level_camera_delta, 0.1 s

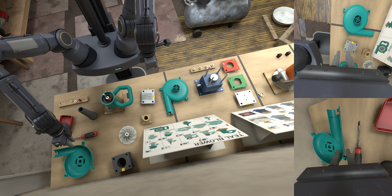R -496 794 47, 7 92 -38, -17 38 91, 22. L -50 647 403, -1 100 0, 22 0 -97, 18. Base. Camera 888, -10 93 34, 99 10 0

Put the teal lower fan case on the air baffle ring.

R500504499 L500500500 B500500500
